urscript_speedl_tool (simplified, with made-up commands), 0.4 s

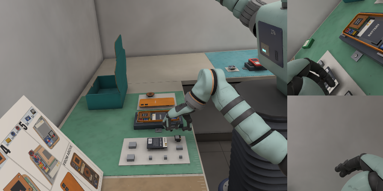R 82 31 890, -43 52 -74, -90 -17 40, 81, tips 13 -10 103, 18 89 104, 3 90 105. L 75 441 644, 0 100 0, 99 0 -10, 17, tips 14 -19 90, 14 -60 92, 5 -37 62. Camera 480, -3 42 90, 100 8 0

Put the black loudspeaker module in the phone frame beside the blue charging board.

right: speedl(in_tool([0.000, 0.000, 0.000, 0.00, 0.00, 0.00]), a=5)
right: rq_move(0)
right: set_thumb([0.000, 0.000, 0.000])
right: set_index([0.000, 0.000, 0.000])
right: set_middle([0.000, 0.000, 0.000])
left: speedl(in_tool([-0.008, 0.001, 0.015, 0.00, 0.01, -0.10]), a=5)
left: rq_move(202)
left: set_thumb([0.000, 0.000, 0.000])
left: set_index([0.000, 0.000, 0.000])
left: set_middle([0.000, 0.000, 0.000])
